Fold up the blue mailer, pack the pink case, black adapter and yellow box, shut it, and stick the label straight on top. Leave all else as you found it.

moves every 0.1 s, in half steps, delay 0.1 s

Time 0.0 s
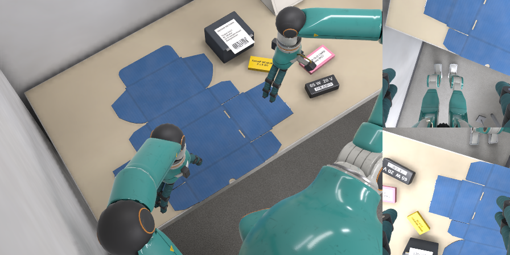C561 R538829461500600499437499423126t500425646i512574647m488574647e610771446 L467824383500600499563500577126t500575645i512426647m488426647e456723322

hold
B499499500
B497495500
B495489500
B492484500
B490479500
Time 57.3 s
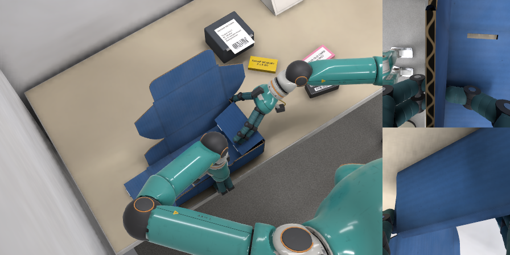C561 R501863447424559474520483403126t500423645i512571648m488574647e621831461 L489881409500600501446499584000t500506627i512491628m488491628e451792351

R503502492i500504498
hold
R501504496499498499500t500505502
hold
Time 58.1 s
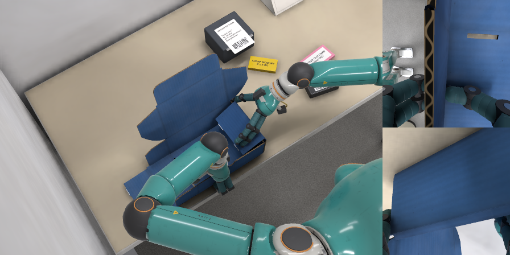C561 R502863445424560474520484403126t500423645i512575646m488574647e622831461 L489881409500600501446499584000t500506627i512491628m488491628e451792351

R500504486i500500501
R500504486t500506503
R502504487
Rt500508504i500499500
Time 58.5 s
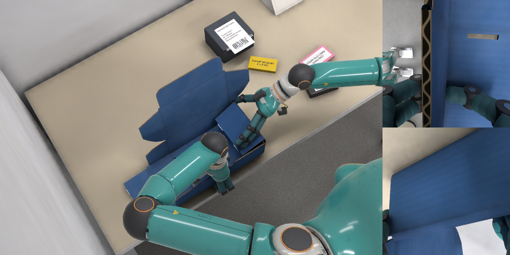C561 R503863444424560475520484403126t500422644i512575647m488574647e622831461 L489881409500600501446499584000t500506627i512491628m488491628e451792351

Rt500510504
hold
R497504494t500507503i500496500m500496500
R494502506494502500500t500504502i500488500m500488500
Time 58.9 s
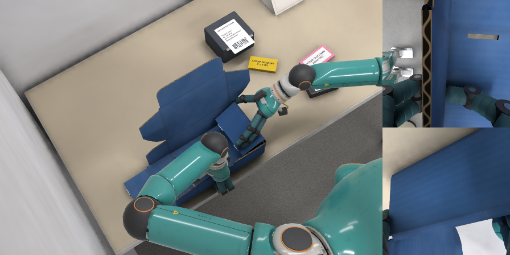C561 R503863444424560475519484403126t500422644i512574647m488574647e623831461 L489881409500600501447499584000t500506627i512491628m488491628e451792351

R490500518492506500500t500514505i500491503m500492503e494494503
R488498528489508500500t500526507i500485505m500487504
R488496531490508501500t500536507i500479506m500481505
R491496523493506501500t500529504m500482504
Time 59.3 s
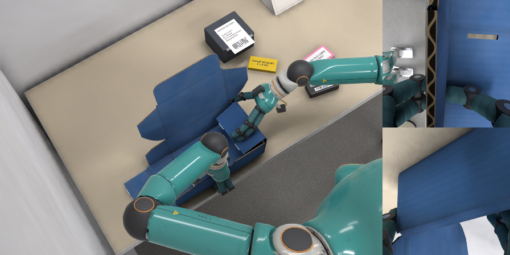C561 R502863448423559475516479403115t500433648i512566648m488564649e622831461 L489881409500600501446499584000t500506627i512491628m488491628e451792351

R493498513496504501500t500523500i500483501m500486501
R494500506496502504500t500515498i500488500m500491499
R496502504496502504500t500512497i500489499m500493498
R497504506497502503500t500510495i500490497m500493497
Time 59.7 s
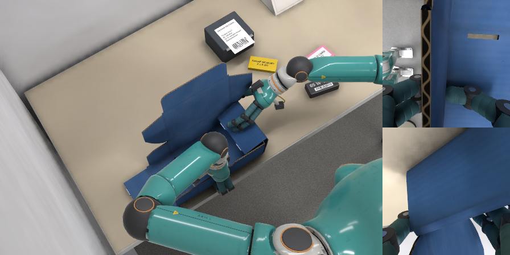C561 R500862452421556475512475404067t500461651i512546652m488542652e622831461 L489881409500600501446499584000t500506627i512491628m488491628e451792351

R497504503497502503500t500506495i500492496m500497496
Rt500501496i500495496
R500502503t500502497i500493497m500499497
Rt500501498i500494498m500500498
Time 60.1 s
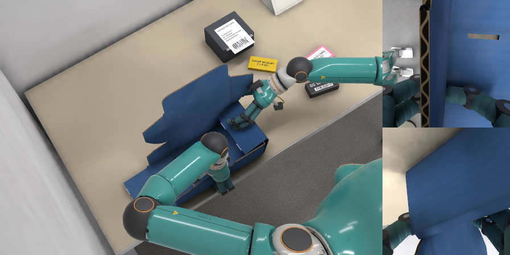C561 R499862452420554475512473404060t500463646i512542648m488537648e622832460 L489881409500600501446499584000t500506627i512491628m488491628e451792351

Rt500499499i500497499m500501499
Ri500492500m500491500
Ri500488501m500489502
Ri500490502m500489502
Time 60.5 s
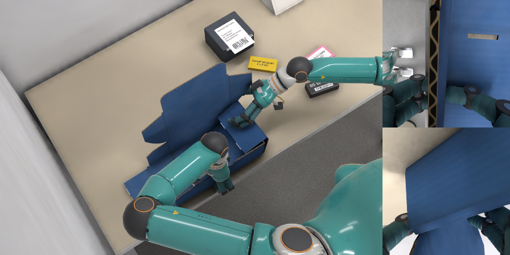C561 R499862452420554475512473404060t500461645i512539647m488536646e622832460 L489881409500600501447499584000t500506627i512491628m488491628e451792351

Ri500493501m500488500
Ri500496501m500486499
Rm500488498
Rt500503500i501496500
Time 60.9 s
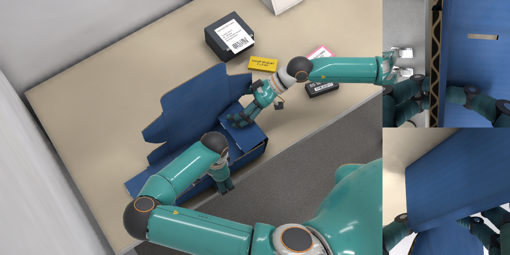C561 R500862452420554475512473404050t500460645i512536649m488518647e622832461 L489881409500600501447499585000t500506627i512491628m488491628e451792351

Ri501496500
hold
hold
R500508500506504494500
R499512499510506487500 L500518497
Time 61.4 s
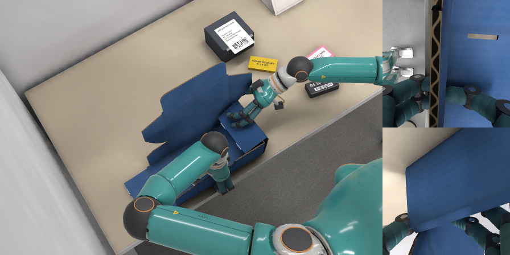C561 R500862452420554475512473404048t500460645i512537649m488513646e622832461 L489881409500600501447499585000t500506627i512491628m488491628e451792351

R497516497512506483500
R499522499512508480500
R500524497512508480500
R500526497512506480500
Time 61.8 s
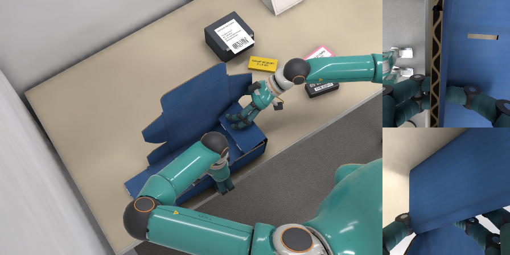C561 R499863452425563482505479402048t500460645i512537649m488513646e619829462 L489881409500600501447499585000t500506627i512491628m488491628e451792351

R499522496510506482500
R499518496510506482500
R499518496510504482500i500498500
R499518496509504483500
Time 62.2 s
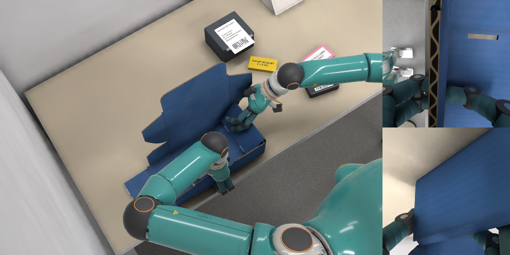C561 R500867452433574491499487401047t500460645i512535649m488513646e614826462 L489881409500600501447499585000t500506627i512491628m488491628e451792351

R499514496
R499510496501502496500
hold
hold
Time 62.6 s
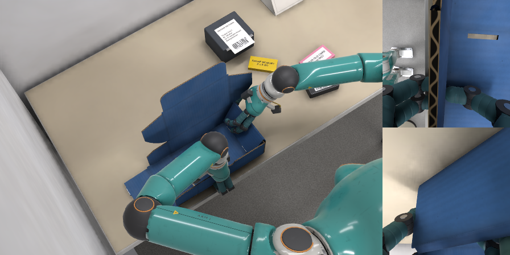C561 R500869452438579496496492400047t500460645i512535649m488513646e611825462 L489881409500600501447499585000t500506627i512491628m488491628e451792351

Ri500491497
Ri500482498
Ri500484499
Ri500491500
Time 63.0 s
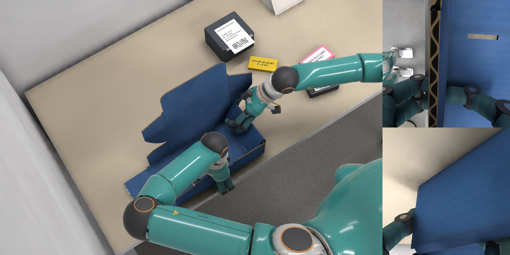C561 R499869452439579496496492400045t500459645i512530648m488513646e610824462 L489881409500600501447499585000t500506627i512491628m488491628e451792351

Rt500505499i501499500
R501506499i502501500
Rt500505500i502501500
hold
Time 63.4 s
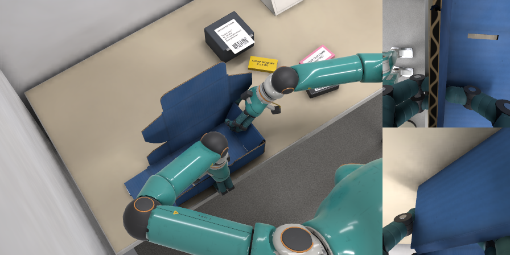C561 R499869452439579496496492400043t500459645i512526649m488513646e610824462 L489881409500600501447499585000t500506627i512491628m488491628e451792351

hold
R504506501501504496500 L499520499
R507508504503510492500
R508508506503514489500
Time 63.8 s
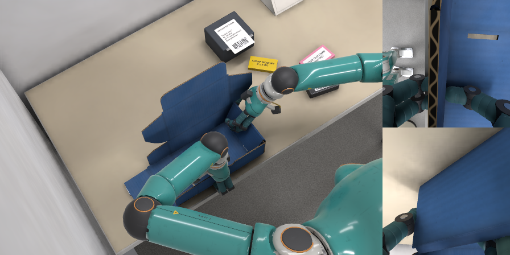C561 R500869452439579498495493400043t500460645i512527649m488513646e610824462 L489881409500600501447499585000t500506627i512491628m488491628e451792351

R510508507502516490500
R511508506499520487500
R510508504496522484500 L500522497
R508508503493524484500
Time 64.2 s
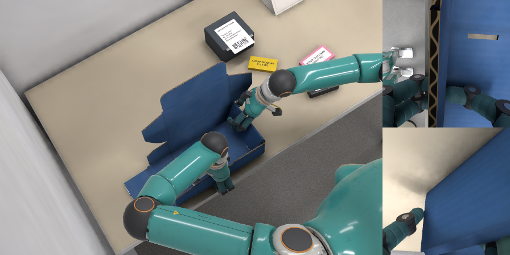C561 R502870454448585506480495402041t500463645i512529649m488513646e608823462 L489881409500600501447499585000t500506627i512491628m488491628e451792351

R510508502492524483500
R510508496490520479500
R504506496493510484500
hold
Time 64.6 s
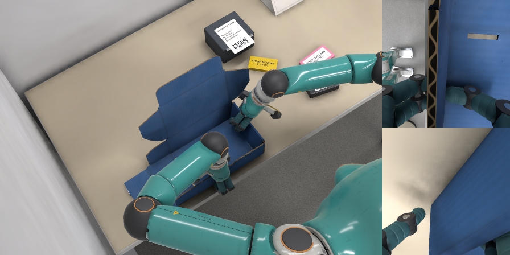C561 R504872453461592509464493407040t500464645i512528649m488513646e602822461 L489881409500600501447499585000t500506626i512491628m488490628e451792351

hold
L499502501500500500500
hold
hold
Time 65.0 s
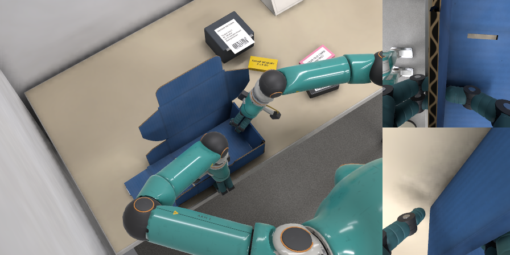C561 R504872453462592508464493407040t500464645i512528649m488513646e601822460 L489881409500600501447499585000t500506627i512491629m488491628e451792351

Ri500497500
Ri500496499
hold
R501504499499502496500i500495499 L499512499
R504504496496506490500 L500524497496498499500
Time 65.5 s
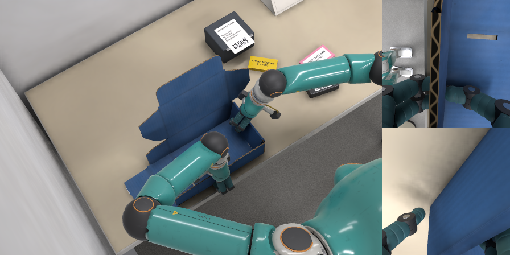C561 R504872453461592508464493407040t500464645i512528649m488513646e601821460 L489881409499600502447498585000t500506628i512491629m488491628e451792351

R509506492493510482500 L500526494
R513508490492512474500 L500526494
R519506487493510470500 L500524494496500499500
R526500486496508467500m500500501 L500524494
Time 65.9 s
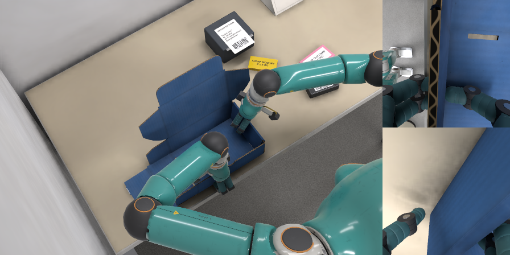C561 R506872452474596507457494410039t500464645i512526649m488513646e596819459 L489881409500600501446499584000t500506626i512491628m488490628e451793351

R527498488499506470500m500499501
R524498490497504477500m500497500
R518498496499502484500m500495499
R508500500m500493498
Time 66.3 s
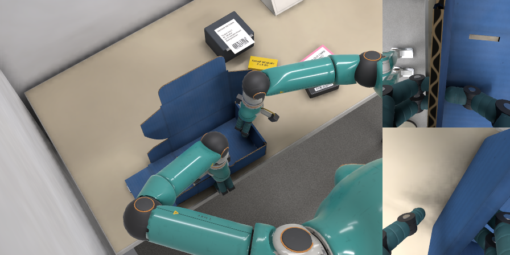C561 R511872449492599506452501412041t500464645i512528649m488515648e590816457 L489881409500600501447499585000t500506626i512491628m488490628e451793351

R504510501m500492497
R503524503m500491496
R503524503
R504518504m500501500
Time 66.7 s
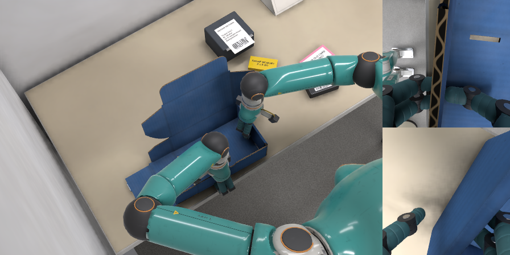C561 R512873448496600506452503413039t500464645i512527649m488512646e589816456 L490881409500600501447499585000t500506626i512491628m488489628e451793351

Rm500503502
Rm500504503
Rm500503502
R501504507500500503500m500500501
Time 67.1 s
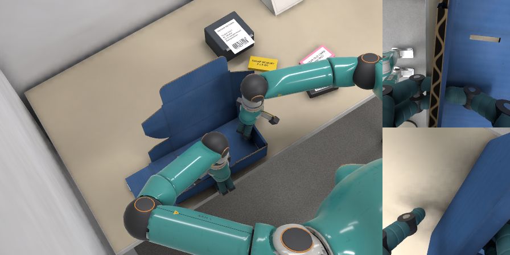C561 R513875448496600506452503413040t500464645i512527649m488515648e589817456 L490881409500600500447499585000t500506626i512490628m488489628e451793351

R501500507501504516500m500498499 L496520499
R503498509504508527500m500497498
R503498509503508523500m500497498 L496518499
Rm500494496
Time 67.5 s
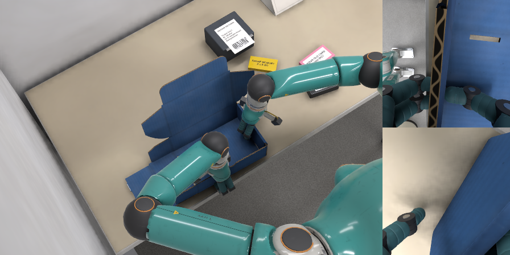C561 R513875448486599507449499414041t500464645i512528649m488516648e595819458 L490881409500600500447500585000t500506626i512490628m488489628e451793351

R497498506500500503500m500491495
R497498506m500489495
Ri500494499m500487495
R499502501500500500500i500491498m500486495 L499502501500500500500
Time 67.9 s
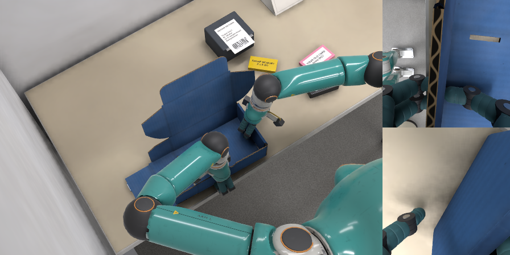C561 R513875448482598507448496415040t500464645i512527649m488515646e597820459 L490881409500600500447500585000t500506626i512491628m488489628e451793351

hold
hold
hold
R501498504
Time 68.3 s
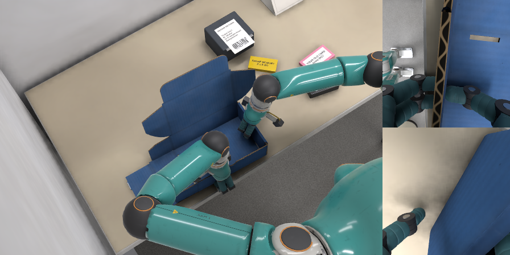C561 R512875448482598506448496415035t500464645i512522648m488510645e597820459 L490881410500600501448499585000t500506628i512491629m488490629e451792351

hold
R501496510501502510500 L496514493496496499500
R504492516504506521500 L493520487
R505492517505506528500 L493522487496496499500
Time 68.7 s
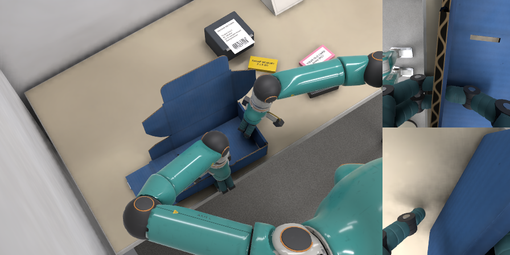C561 R512874448480598507448495415035t500464645i512522648m488509645e598821459 L490881410500600501447499585000t500506627i512491629m488490629e451793351

R503494517504504533500
R501494518504504533500m500503501
R504494518504502533500m500506502
R507500516501500524500m500508503
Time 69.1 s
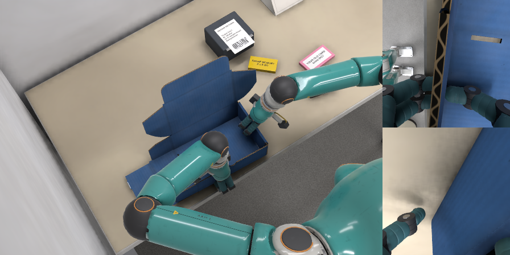C561 R511873450460591510446486417036t500464645i512522648m488511646e608825461 L490881410501600501447499585000t500507627i512491629m488490629e451793351

R510508513
R511514511m500499500
R511518511m500496499
R511522511i500493499m500495498
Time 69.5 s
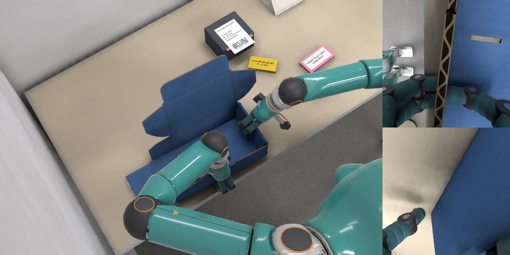C561 R511872451451587511447481418042t500464645i512527648m488518649e613828461 L490881410501600501447499585000t500507627i512491629m488490629e451793351

R513522513m500493497
Rm500490495
R499502501500500500500m500488494 L499502501500500500500
Rm500486494
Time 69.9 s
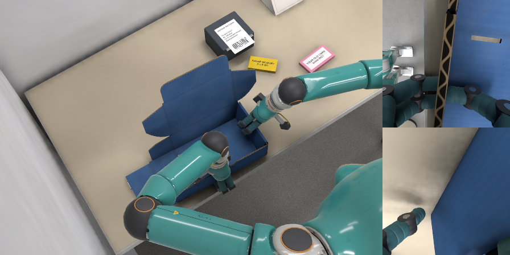C561 R511873451451587510447480418041t500464645i512528648m488515647e613828461 L490881410501600501447499585000t500507627i512491629m488490629e452793351

L499502501
Ri500496499m500493498
hold
hold
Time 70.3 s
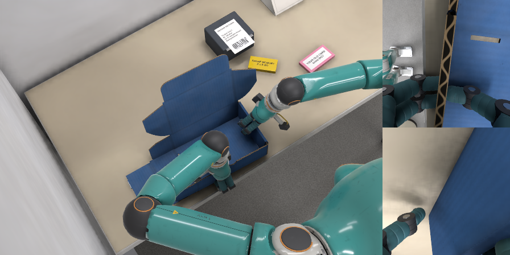C561 R510873450452587510446480418034t500464645i512522647m488507644e612828461 L490881410500600502448498585000t500506628i512491629m488490629e451793351

R507510507503498503500 L496508493497498500500
R515522513504494504500 L493516487494496500500
R517526514 L492520486
Rm500511504
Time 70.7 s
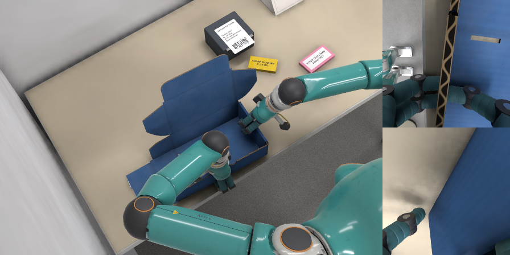C561 R510873450450586510448480417035t500464645i512523647m488508645e613829461 L490881410500600502447499585000t500506628i512491629m488490629e452793351

Ri500496500m500515505
R515524513m500517505
R514524511m500509502
R514524511504496504500m500496499
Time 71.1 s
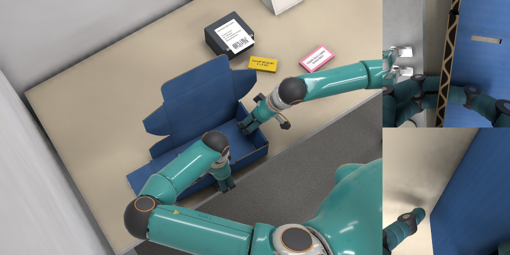C561 R511873451451587510447480417044t500464645i512529648m488521649e613828461 L490881410500600501447499585000t500507627i512492629m488490629e452793352

Rm500490497
Ri500495500m500490497
Rm500494498
Rm500491497
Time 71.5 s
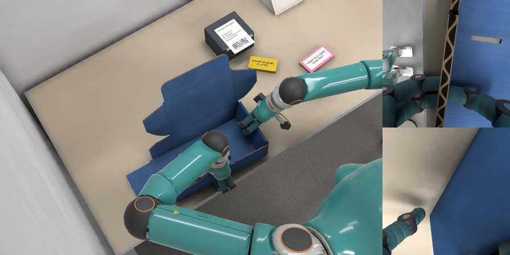C561 R511873451451586509447479418043t500464645i512530648m488518648e613829461 L490881410500600501447499585000t500507627i512492629m488490629e452793352

R513522510t500496495i500514499m500518500
R511518509t500497493m500527499
R508516509t500498494
R504510501t500501494 L492518486
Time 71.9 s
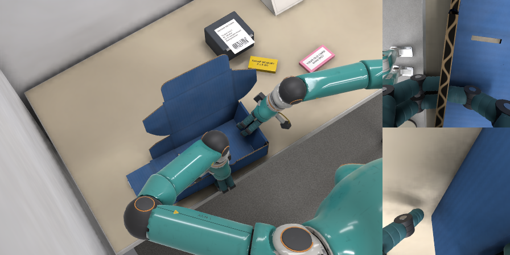C561 R511874451451587510447479418058t500462641i512543647m488531648e614829461 L490881410500600501447499585000t500507627i512492629m488490629e452793352

R503508500t500502496i500499500m500505499
Rt500502497i500499500
R503508500t500501498
Ri500499500
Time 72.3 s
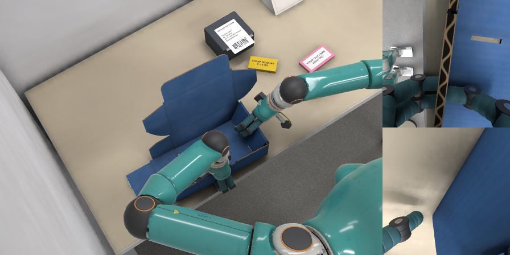C561 R511874452451586509448479417066t500463635i512548646m488544647e614829461 L490881410500600501447499585000t500507627i512492629m488490629e451793351

Rt500500501
Rt500501505i500494500m500495499
Rt500508504i500487500m500489499
Rt500515500i500481499m500483498
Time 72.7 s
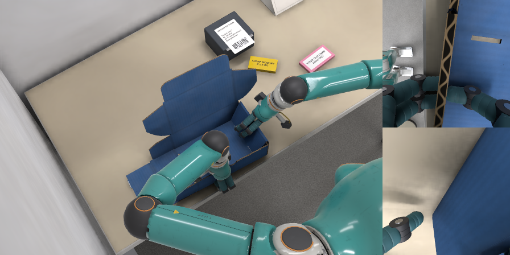C561 R511874452450586510448479417066t500463635i512549646m488544647e614829461 L490881410500600501447499585000t500507627i512492629m488490629e451793351

Rt500514497i500482499
Rt500509496i500486499m500491498
Rm500496498
Rt500501499
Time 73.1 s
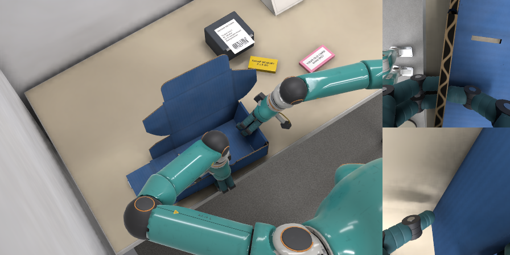C561 R511873451450586509448479417036t500478635i512536646m488527645e614829461 L490881410500600501447499585000t500507627i512492629m488490629e452793351

hold
hold
hold
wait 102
R503510503493508498500t500502498i500490499m500498499 L493518487
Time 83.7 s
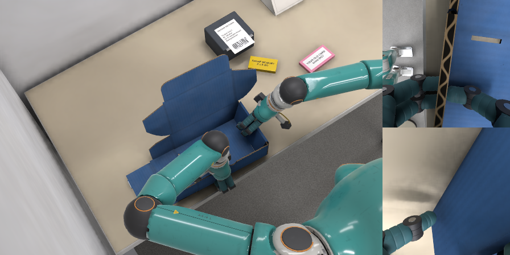C561 R511873451450586510448479417034t500479634i512535646m488525643e614829461 L490881410500600501447499585000t500507627i512492629m488490629e452793351

R501510501482518493500t500505497i500487498m500495498
R499506501479524493500i500488498 L494518489
R496504501477524491500 L496518490
R496502499476524493500
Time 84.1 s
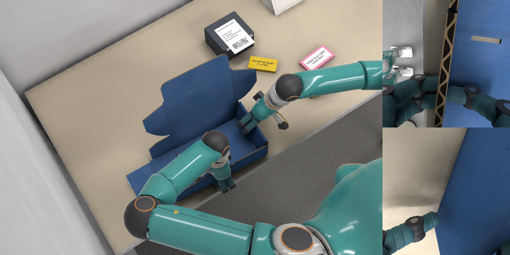C561 R511874451456590505436473428023t500484632i512526644m488521641e611830460 L490881410500600501447499585000t500507627i512492629m488490629e452793352

R494500497475524491500 L497518491
R496500499476524490500i500497500
R496500499477522491500
R496502499486514494500
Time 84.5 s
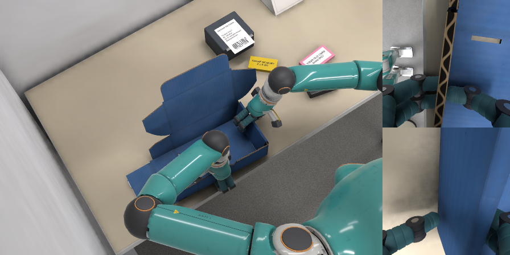C561 R511874450463593495423466447021t500484631i512523644m488521641e607830458 L490881410500600501447499585000t500507627i512492629m488490629e452793352

R499502499494506497500
hold
R499502501
R499502501
hold
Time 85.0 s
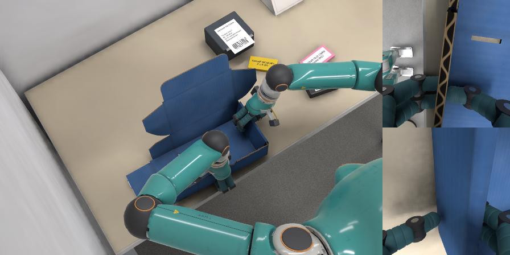C561 R511874450464593493420465452020t500484631i512522644m488521641e606830458 L490881410500600501447499585000t500507627i512492629m488490629e452793352

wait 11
R500504500
hold
hold
hold
hold
hold
hold
hold
hold
hold
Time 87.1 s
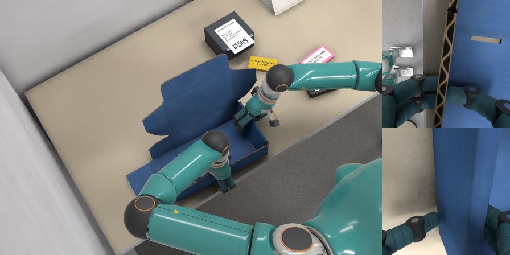C561 R511875450464593493420465452020t500484631i512522644m488521641e606830458 L490881410500600501447499585000t500507627i512492629m488490629e452793352

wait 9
R504498504503500494500 L497520491
R510496507506502489500
R510494507507502487500 L497522491
R511494506509502486500
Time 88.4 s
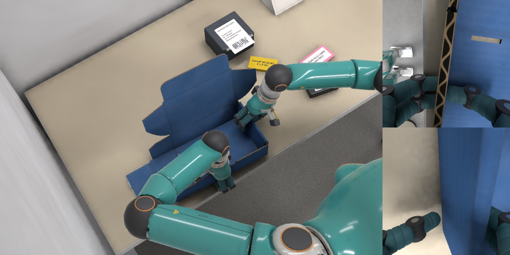C561 R512874450469595496418471451021t500484631i512523644m488522642e605829458 L490881410500600501447499585000t500507627i512491629m488490629e452793352

R513494507507502485500
R511492509506502486500
hold
R506500506503502497500m500494498
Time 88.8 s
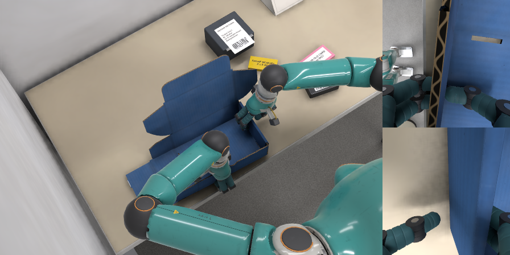C561 R515873451478598501415481451024t500484631i512526645m488526643e602826459 L490881410500600501447499585000t500507627i512491629m488490628e452793352

R506508506503502497500
R503514506501500496500
R501518504501500496500 L497522491
R503520506501502496500
